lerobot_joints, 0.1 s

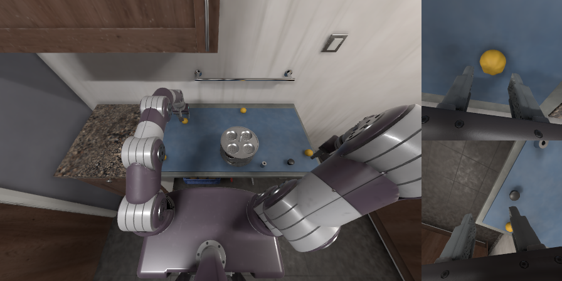R joints 54 -14 36 106 0 47 -1, 242 -441 1133, 5 -7 -100, 81 59 0, 50. L joints -1 57 18 52 0 37 1, 649 180 945, 25 0 -97, 0 100 0, 51. Torso joints 785. Base. Head 0 57. Camera 12 -1 1647, 54 0 -84, 0 -100 0
{"right_j1.pos": 54.3, "right_j2.pos": -13.7, "right_j3.pos": 36.2, "right_j4.pos": 105.7, "right_j5.pos": 0.1, "right_j6.pos": 46.6, "right_j7.pos": -0.6, "right_grip.pos": 53, "left_j1.pos": -0.8, "left_j2.pos": 57.3, "left_j3.pos": 18.3, "left_j4.pos": 52.3, "left_j5.pos": -0.1, "left_j6.pos": 37.4, "left_j7.pos": 0.9, "left_grip.pos": 54, "t1.pos": 785.2, "forward.pos": 0.0, "left.pos": 0.0, "turn_left.pos": 0.0, "pan.pos": 0.1, "tilt.pos": 57.4}

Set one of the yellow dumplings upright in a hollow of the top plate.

{"right_j1.pos": 54.3, "right_j2.pos": -13.7, "right_j3.pos": 36.2, "right_j4.pos": 105.7, "right_j5.pos": 0.1, "right_j6.pos": 46.6, "right_j7.pos": -0.6, "right_grip.pos": 53, "left_j1.pos": -0.7, "left_j2.pos": 60.8, "left_j3.pos": 18.0, "left_j4.pos": 50.0, "left_j5.pos": 0.0, "left_j6.pos": 35.9, "left_j7.pos": 0.8, "left_grip.pos": 53, "t1.pos": 785.3, "forward.pos": 0.0, "left.pos": 0.0, "turn_left.pos": 0.0, "pan.pos": 0.3, "tilt.pos": 57.4}
